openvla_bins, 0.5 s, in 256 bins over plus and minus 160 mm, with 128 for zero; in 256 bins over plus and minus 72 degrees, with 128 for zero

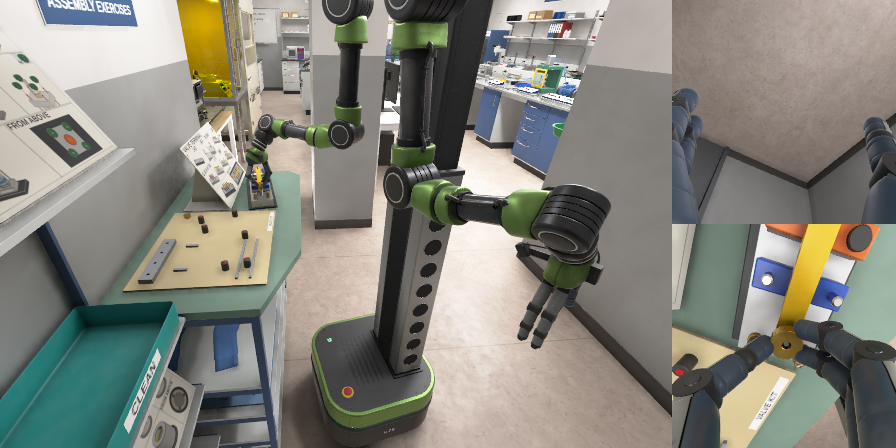R -320 -174 1377, -1 86 51, 80 -30 52, 14, tips 0 -16 145, 12 16 146, -12 15 146. L 391 169 596, 4 88 47, 81 -30 50, 126, tips 0 75 145, 12 -74 147, -12 -74 147. Base. Camera 649, 2 -86 -51

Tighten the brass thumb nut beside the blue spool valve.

128 128 128 127 146 138 0 128 124 130 128 131 129 128 132 130 128 128 128 128 128 128 255 128 128 128 128 128 128 128 128 128 128 128 128
